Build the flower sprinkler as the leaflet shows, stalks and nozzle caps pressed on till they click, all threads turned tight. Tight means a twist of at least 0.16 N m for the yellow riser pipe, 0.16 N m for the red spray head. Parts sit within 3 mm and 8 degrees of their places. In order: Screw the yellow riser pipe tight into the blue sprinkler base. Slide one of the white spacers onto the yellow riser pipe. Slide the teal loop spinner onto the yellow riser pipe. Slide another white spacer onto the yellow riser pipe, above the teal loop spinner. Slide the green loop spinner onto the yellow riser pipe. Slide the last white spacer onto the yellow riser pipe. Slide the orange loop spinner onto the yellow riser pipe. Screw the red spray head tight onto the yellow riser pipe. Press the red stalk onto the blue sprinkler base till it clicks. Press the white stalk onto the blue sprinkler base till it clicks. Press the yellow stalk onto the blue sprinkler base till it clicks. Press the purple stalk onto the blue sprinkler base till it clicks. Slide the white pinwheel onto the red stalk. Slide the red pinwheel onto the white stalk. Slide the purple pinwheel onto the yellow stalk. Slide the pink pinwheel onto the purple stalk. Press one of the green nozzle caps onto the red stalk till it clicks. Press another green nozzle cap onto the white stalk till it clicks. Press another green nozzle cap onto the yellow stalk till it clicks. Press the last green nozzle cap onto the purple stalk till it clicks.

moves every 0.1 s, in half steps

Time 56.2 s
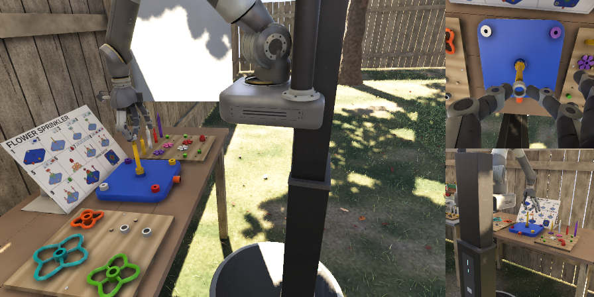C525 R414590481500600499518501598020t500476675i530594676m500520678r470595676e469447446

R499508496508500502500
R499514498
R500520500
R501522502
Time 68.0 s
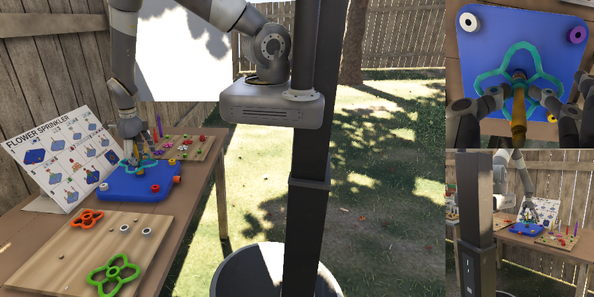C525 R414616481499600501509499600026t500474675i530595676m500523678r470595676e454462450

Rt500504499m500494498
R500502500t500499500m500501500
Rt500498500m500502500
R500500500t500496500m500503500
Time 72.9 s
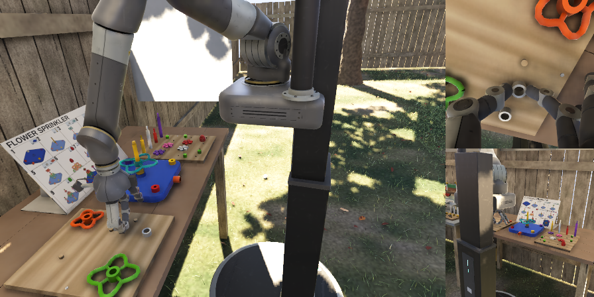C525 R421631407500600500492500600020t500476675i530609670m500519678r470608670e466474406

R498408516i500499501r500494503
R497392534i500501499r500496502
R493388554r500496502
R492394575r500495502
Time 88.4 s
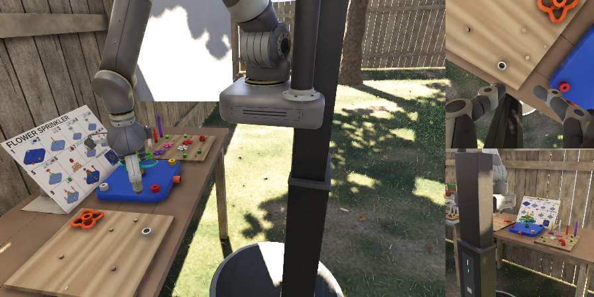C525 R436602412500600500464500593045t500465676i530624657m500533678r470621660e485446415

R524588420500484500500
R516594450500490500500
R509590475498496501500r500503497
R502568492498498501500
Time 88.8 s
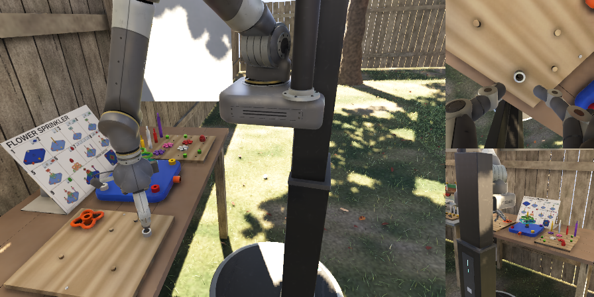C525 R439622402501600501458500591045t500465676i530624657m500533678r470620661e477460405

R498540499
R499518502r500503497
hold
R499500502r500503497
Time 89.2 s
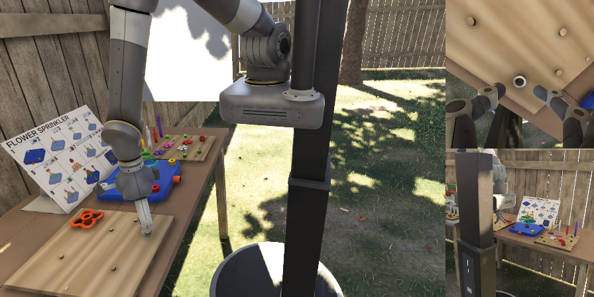C525 R439626402500600500458500591045t500465676i530624657m500533678r470619662e473464405

Rr500503497
R498502499t500504500m500496500r500506494
R498514499m500495500
R499526502t500505500m500495500
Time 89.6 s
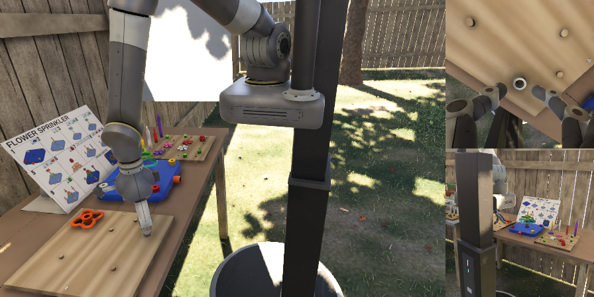C525 R439627402500600500458500591040t500467676i530624657m500530678r470618663e473465405

R499532502t500504500m500495500
R499530502t500504500m500495500
R500522500t500504500m500495500
R500510500t500504500m500495500
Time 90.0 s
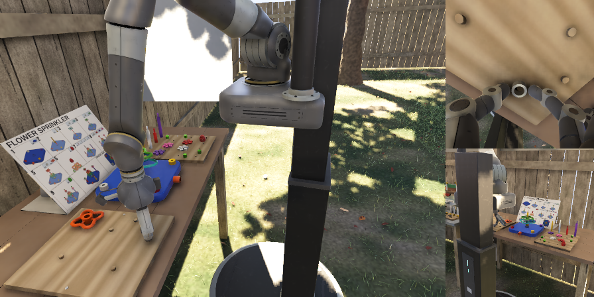C525 R438634402500600500458500591029t500472676i530624657m500524678r470619662e469470405

R500504500t500504500m500495500
Rt500504500m500495500
Rt500504500m500495500
Rt500501500m500498500
Rt500504498i500498502m500492497r500504496
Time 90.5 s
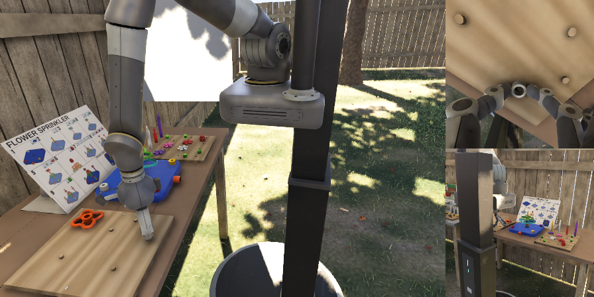C525 R438634402500600500458500591023t500474676i530624657m500521678r470619662e468471405

Rt500508497i500493506m500486494r500501500
Rt500511496m500483493r500496503
Ri500492506r500494505
R501500502i500492506r500492506
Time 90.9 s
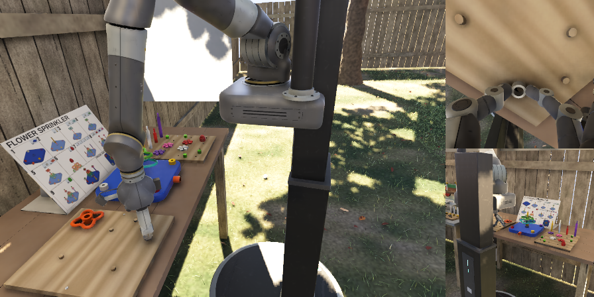C525 R438634402500600500458500591021t500475675i530616664m500519677r470614666e468471405

R501488502i500492506r500492505
R499470502t500509497i500492505m500487495r500494504
R498442506t500505499i500492505m500492498r500494504
R497416512t500504499i500492505m500494498r500494504
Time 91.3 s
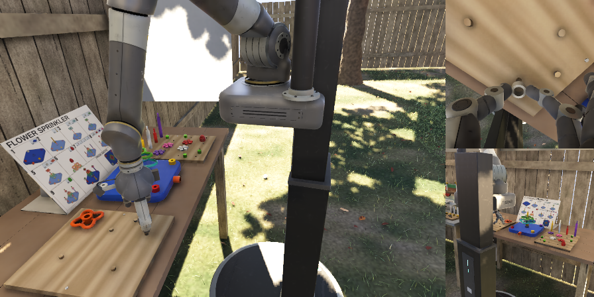C525 R438625403500600500458500591022t500475675i530606670m500520678r470606671e472465406

R492398529i500492505m500492498r500496502
R485392548t500506499i500493504m500490497r500499500
R478398564t500507498i500496502m500489496r500499500
R473410582t500509497i500498501m500487495r500497501
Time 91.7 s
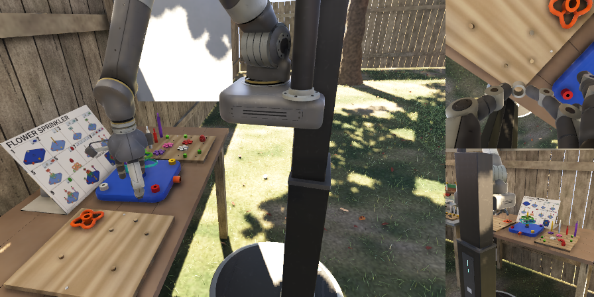C525 R434602414499600500458500591021t500475675i530599675m500519678r470603673e483448415

R471424596501500498500t500510497i500498501m500485495r500495502
R467436603t500511497m500484494r500495502
R465450611499500498500r500495502
R462460614i500499500
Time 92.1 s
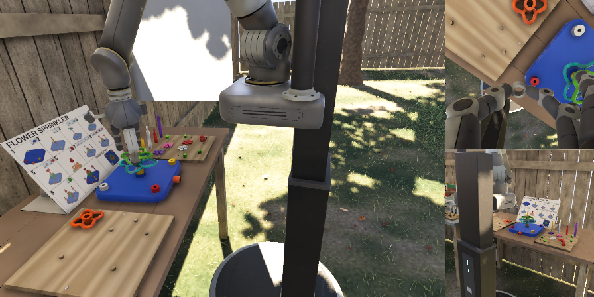C525 R427588438500600499458501591021t500475676i530598676m500519678r470596675e485440429

R462472616
R464480617
R463490618t500510496i500498501
R463500618t500509497m500485495
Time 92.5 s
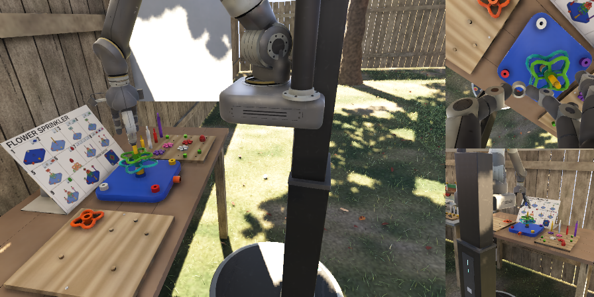C525 R419585464501600499458502591021t500476675i530596676m500519678r470595676e479439442

R467510605500500500500t500510496m500484493
R472520588
R481524555
R491522526m500484494
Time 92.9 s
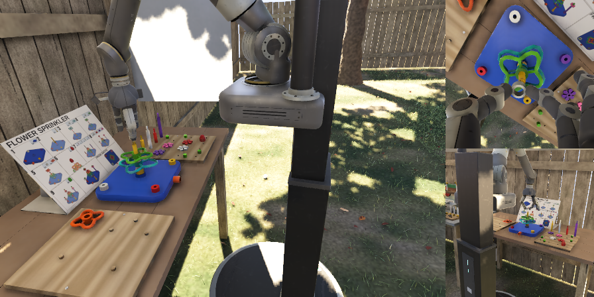C525 R414589480501600498458502591020t500475675i530595677m500519677r470595676e470445451

R498512508t500508497m500487495
Rt500505499i500499500m500492498r500499501
Rt500504499i500500499m500494498r500500501
Ri500502499r500501500
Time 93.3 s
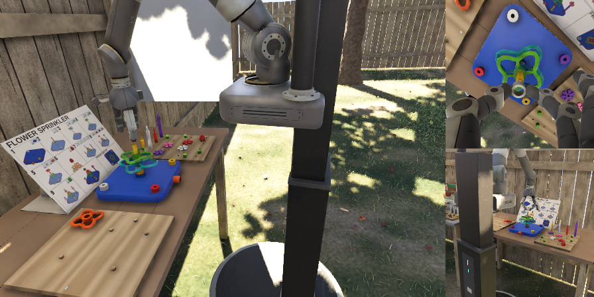C525 R414590481501600498458502591022t500475675i530595676m500520678r470595676e469445452

R500500500r500502499
R499504502502500501500i500503499
R499508502504500501500
R500514500
R501520498
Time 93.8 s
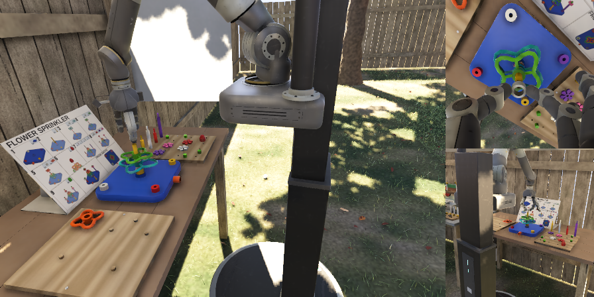C525 R414592481500600500458500591022t500475675i530597675m500520678r470597675e468446451

R500522500
R499524502
R500536500
R500548500
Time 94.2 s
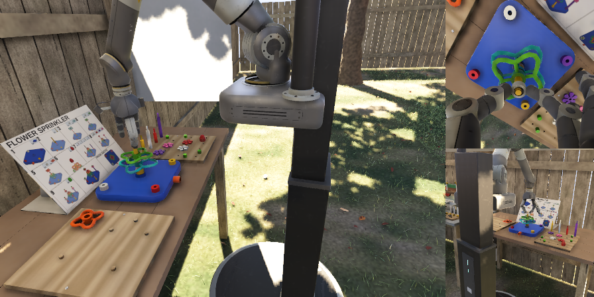C525 R414598481501600500458500591022t500475675i530597675m500520678r470597675e464450452

R500538500
R502522501m500492497
R502508501i500499500m500493498
hold
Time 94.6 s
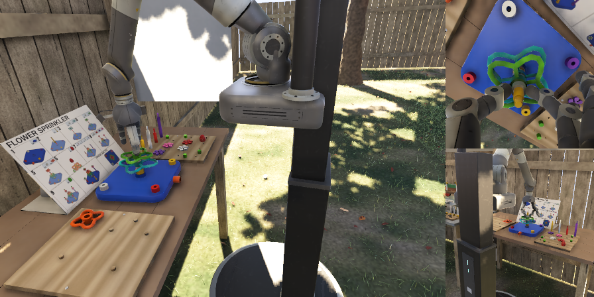C525 R414604481500600500458500591022t500475675i530597675m500520678r470597675e461453453

Ri500501500
hold
Rt500503499m500495498
R500502500t500501500i500499500m500498500
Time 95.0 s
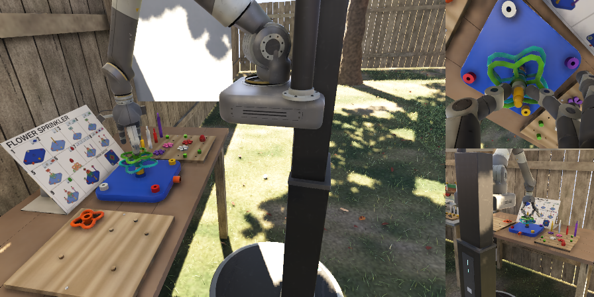C525 R413604481500600500458500591022t500475675i530598675m500520678r470597675e461453453

Rt500499500i500498500m500501500
Rt500498500m500502500
R500498500t500496500m500503500
R500486500t500495500m500504500
R500468500t500488500i500513493m500513500r500513492
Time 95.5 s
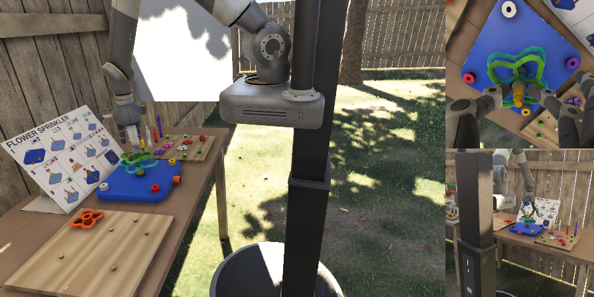C525 R413603481500600500458500591029t500471676i530596675m500523678r470597675e462453453

R501450498t500491500i500517491m500513500r500517490
R498440493i500521487r500516490e534468480
R486450469i500516489r500514490e527478468
R473468439500498500500i500511491r500512491e516492459
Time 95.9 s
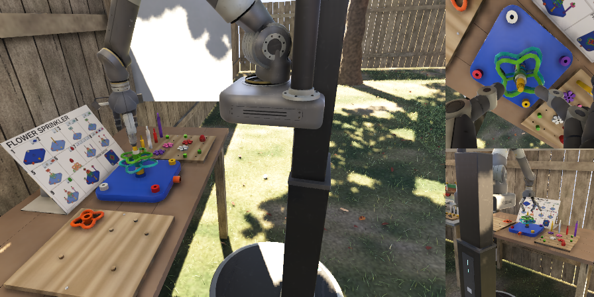C525 R412592478500600500458500591050t500463676i530618663m500536678r470615664e468447449

R459484408500496500500t500499500i500506495
R450498387500496500500i500504497
R446512379500496500500r500501499
R448524380500496500500
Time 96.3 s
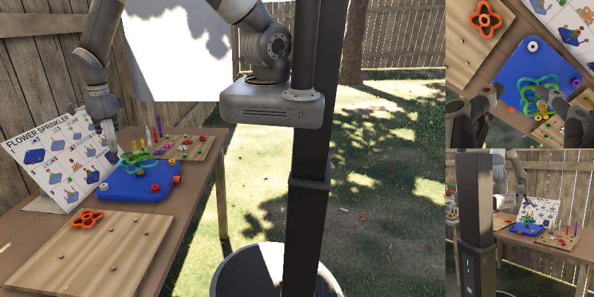C525 R403590458500600500456500590051t500462676i530625657m500536678r470624658e468450436

R449538384500496500500
R452552389500496500500
R457572399498496499500
R462586413498496501500
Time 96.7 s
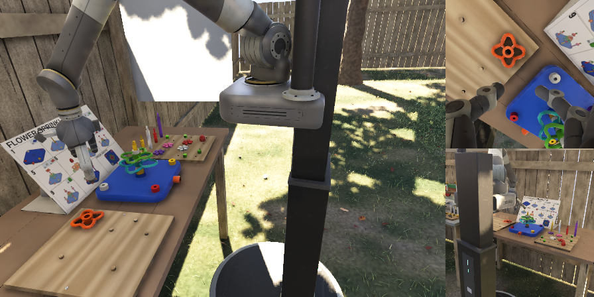C525 R391602430501600501453500588051t500462676i530625657m500536678r470624657e461464423

R473596439
R483594462
R490572483
R497544497
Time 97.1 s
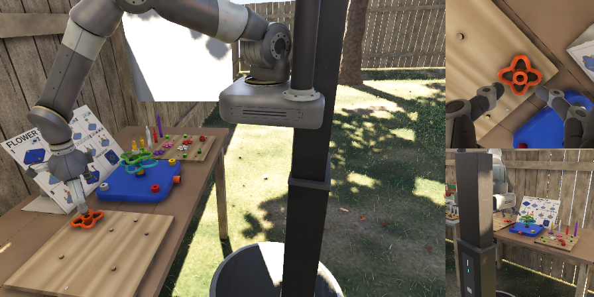C525 R387622420501600500452500588051t500462676i530625657m500536678r470624657e454480418

R499520504
hold
hold
hold
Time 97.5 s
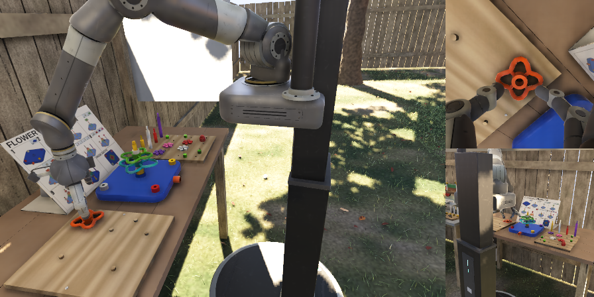C525 R387624420500600500452500588051t500462676i530625657m500536678r470624657e453482418

hold
hold
R499500502
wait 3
R502514501t500505500m500495500
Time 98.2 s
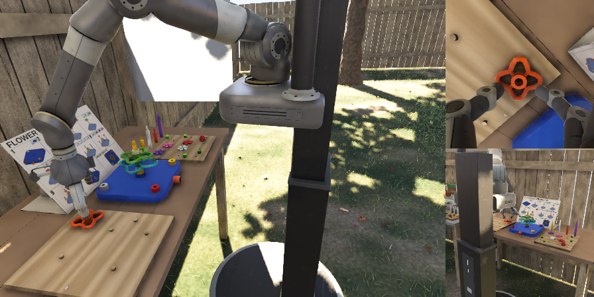C525 R387624420500600500452500588051t500462676i530625657m500536678r470624657e453482418

R500528500
R500532500t500505500m500495500
R500528500t500505500m500495500
R502520501t500505500m500495500
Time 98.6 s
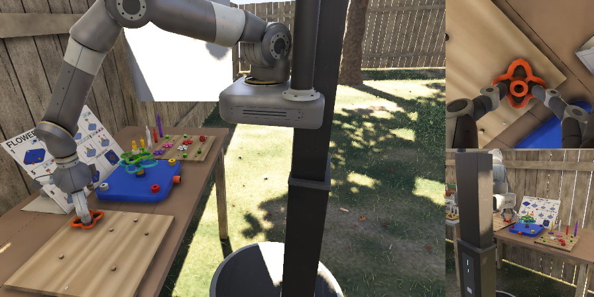C525 R387631420500600500452500588038t500468676i530625657m500529678r470624657e451487418

R499512502t500505500m500495500
R499506502t500504500m500495500
Rt500499500m500495500
Rm500495500
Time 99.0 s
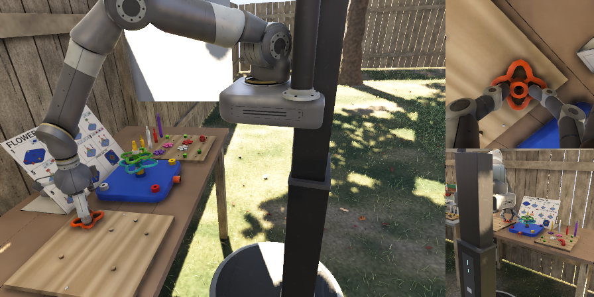C525 R387632420500600500452500588029t500471675i530625657m500524678r470624657e451488418

R500502500t500500501m500499499
Rt500506499i500498501m500492497r500498502
Rt500512497i500495505m500485494r500494505
Rt500515495i500493506m500479492r500493506
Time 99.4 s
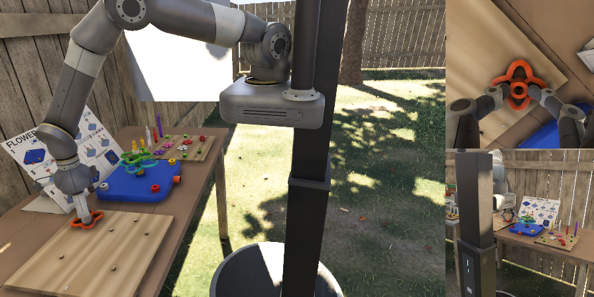C525 R387632420500600500452500588027t500472675i530622659m500523678r470622659e451488418

Ri500492506r500492506
R500498500i500492506r500492506
R500486500i500492506r500492506
R501466502i500492505r500492505
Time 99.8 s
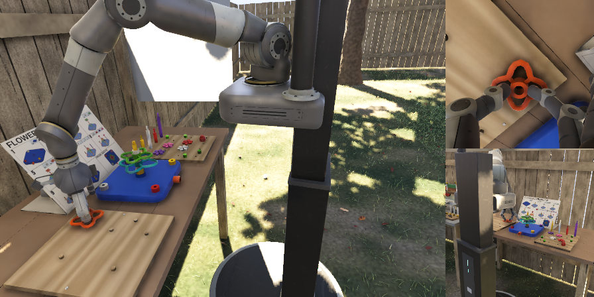C525 R387630420500600500452500588026t500473675i530612667m500522677r470612668e451487418

R502436507500496500500i500492505r500492505
R506408514500494500500i500492505r500492505
R513392528500488500500i500492505r500492505
R521388545501480498500i500492504
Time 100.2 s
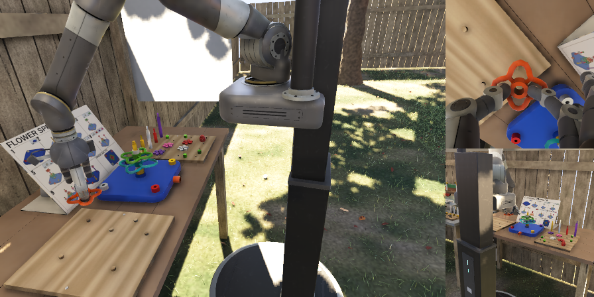C525 R389609425499600500446500584026t500473675i530602673m500522677r470602674e457472421

R526396563501472498500e538416542
R533410576501464498500e538422552
R539426585499460498500i500496501e532430563
R540440594499458496500
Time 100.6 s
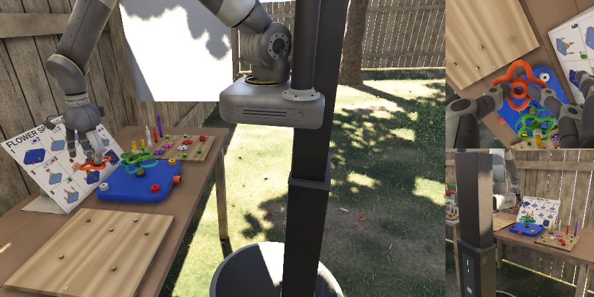C525 R396591442500600499425500566026t500473675i530595676m500522677r470600675e466454433

R543454601501454496500
R544466603501452498500
R546478604499452498500
R546488604501454496500
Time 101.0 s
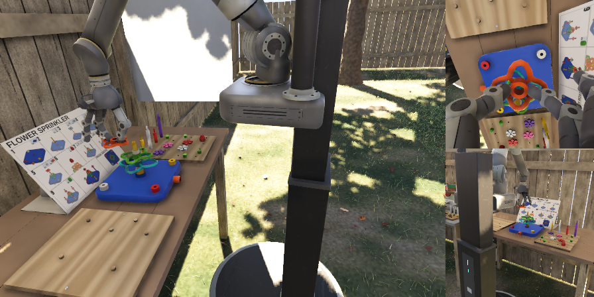C525 R406584465501600499406501534026t500473675i530594676m500522677r470600675e471444449

R542502595501458496500
R536512580501462498500
R524518554501474498500
R511520528501488498500
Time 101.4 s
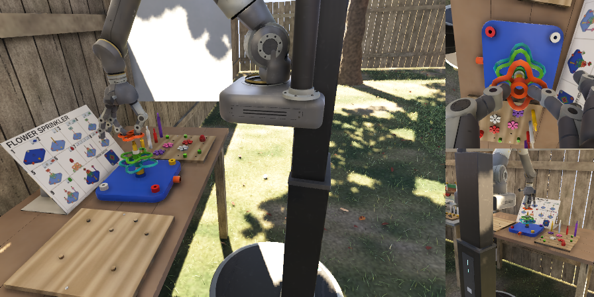C525 R413587480502600499401502511026t500473675i530594676m500522677r470599675e473442460

R504514509
hold
hold
hold
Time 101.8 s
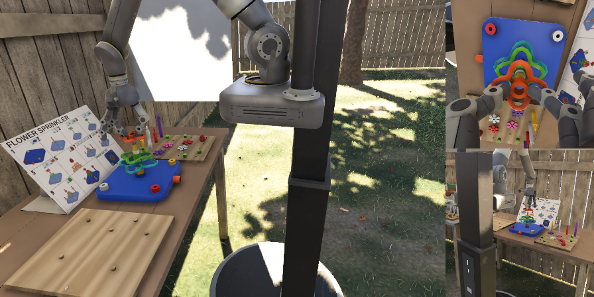C525 R413588481503600500401503510026t500473675i530594676m500522677r470599675e472443461

R499504502498500499500
R499512502
R501516502498500499500
R500518500
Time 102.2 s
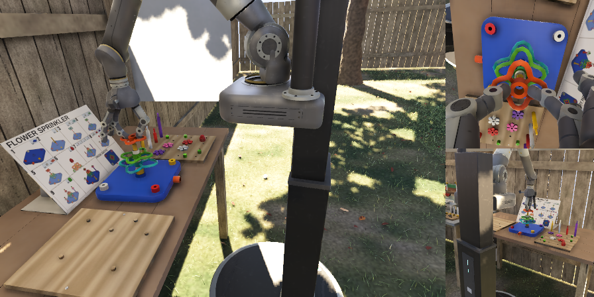C525 R413591481503600499401503510026t500473675i530594676m500522677r470599675e470444462

R500522500
R500524500
R500530500
R500536500
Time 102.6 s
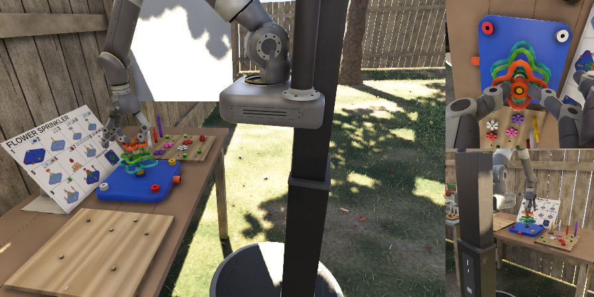C525 R414597481504600499401504510026t500473675i530594676m500522677r470599675e467447463

R500524500
hold
hold
hold
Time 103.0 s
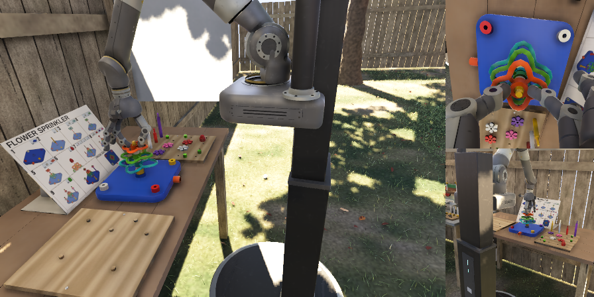C525 R414599481503600499401503510026t500473675i530594676m500522677r470599675e465449463

hold
R500502500t500507498m500490497
R500502500t500499500m500499500
R500502500t500498500m500501500
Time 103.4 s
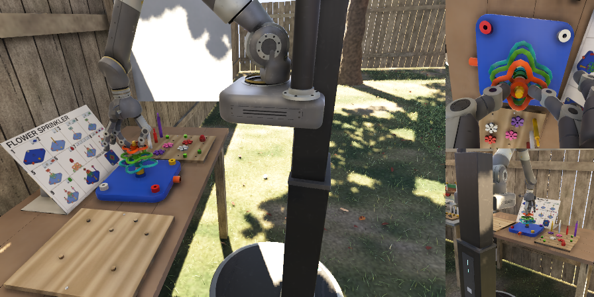C525 R413599481503600499401503510028t500472675i530594676m500523678r470599675e465449463

R500498500t500497500m500502500
R500488500t500497500m500504500
R503476505t500492500i500509496m500510500r500507496
R514468523t500492500i500519490m500510500r500514491
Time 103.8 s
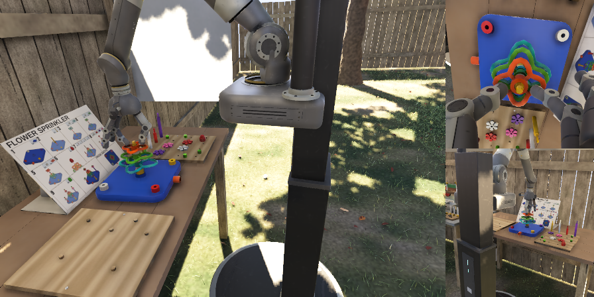C525 R414596482503600499401503510040t500467675i530599674m500530678r470603673e466447463

R528466543m500508500r500514491
R547472571500500500500i500516489r500514490
R559480593i500513490r500513490
R567490604500500500500i500510492
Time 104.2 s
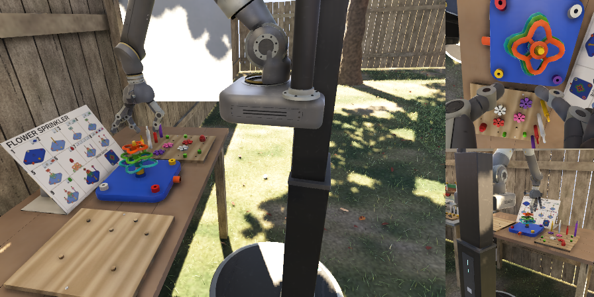C525 R425590499503600499400503510050t500462675i530619661m500536678r470621661e474442471

R568496606500500500500i500506495r500506495e528490549
R568502606i500504497e523496550
R569508604502500501500e519500557
R568512606e518504561
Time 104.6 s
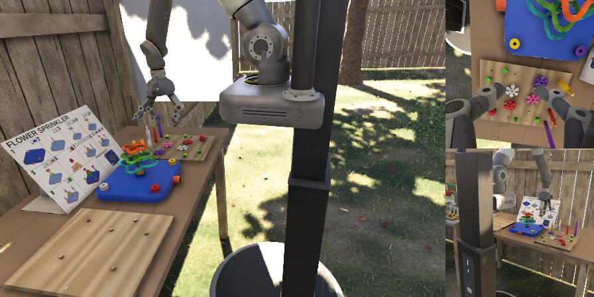C525 R438591519502600499400502509050t500462675i530625657m500536678r470624658e480440483

R568518606502500501500e517510565
R567524604e516518569
R565530603e515524573
R563538602501500502500e514532577
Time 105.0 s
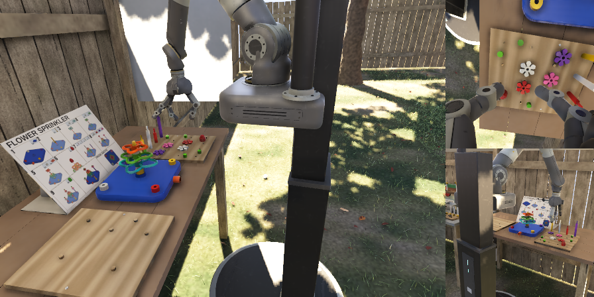C525 R455597546501600499400501509050t500462675i530625657m500536678r470624657e484444499

R562546598
R560560591
R552572581
R539580563
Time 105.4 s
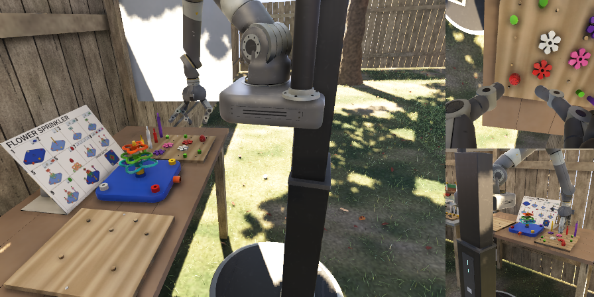C525 R468611565501600499400501509051t500462675i530625657m500536678r470624657e487455517

R526580540
R514562518
R503538505
R500516500
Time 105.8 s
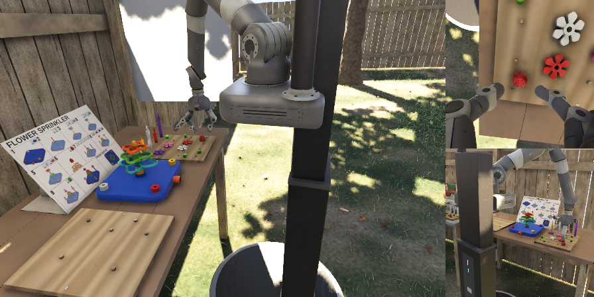C525 R470623569501600499400501509051t500462675i530625657m500536678r470624657e486466527

hold
hold
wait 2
R499500498
hold
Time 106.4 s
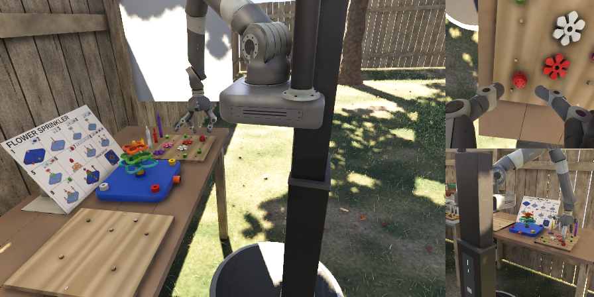C525 R470623569500600500400500509051t500462675i530625657m500536678r470624657e486466527

hold
hold
R500518500t500504500m500495500
R498534499
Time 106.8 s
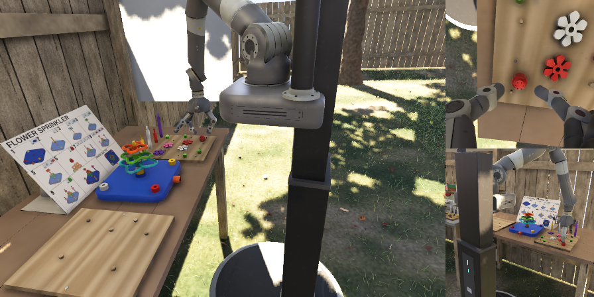C525 R470626569500600500400500509047t500464675i530625657m500534678r470624657e486467528

R498540499t500504500
R500536500t500504500m500495500
R502526499t500504500
R500514500t500504500m500495500
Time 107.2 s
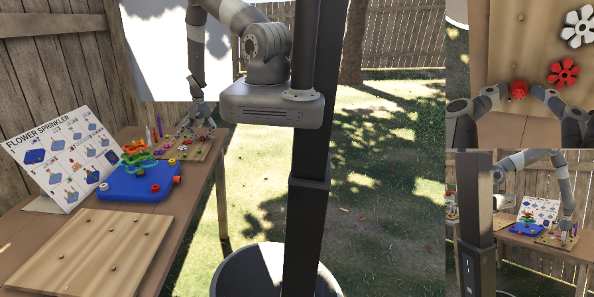C525 R470633569500600500400501509037t500468675i530625657m500528678r470624657e485473531

R500506500t500504500m500495500
R500502500t500504500
Rt500504500m500495500
Rt500504500m500496500
Rt500500501m500499500
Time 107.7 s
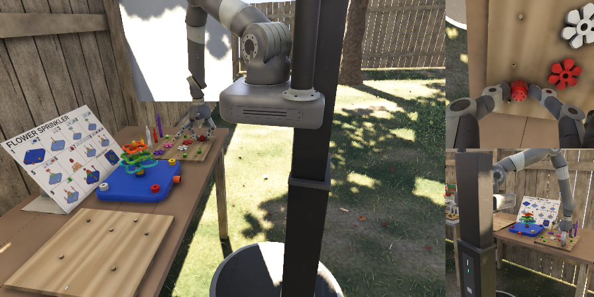C525 R470634569500600500400500509028t500472675i530625657m500523678r470624657e484474532

Rt500508498i500497503m500486495r500499501
Rt500518494i500493506m500472488r500495504
Rt500526489i500493506m500463481r500491507
R500498500i500492506r500492506
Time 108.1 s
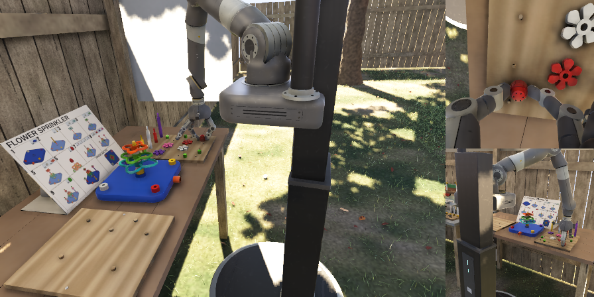C525 R470634569500600500400500509023t500474675i530619662m500521677r470619662e484474532

R500486500t500526489i500492506m500463481r500492506
R501468498500498500500i500492506r500492505
R498440493500494500500i500492505r500492505
R491416487500486500500i500492505r500492505
